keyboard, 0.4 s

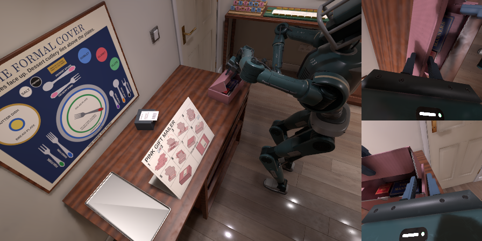R 339 867 1139, -80 23 56, 57 -2 82, 28. L 225 823 1061, -36 90 25, 73 44 -53, 31. Base. Camera 978, -9 76 65, 99 11 0

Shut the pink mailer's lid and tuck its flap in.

R> d3 r1 l1 L> d1 r1 z4
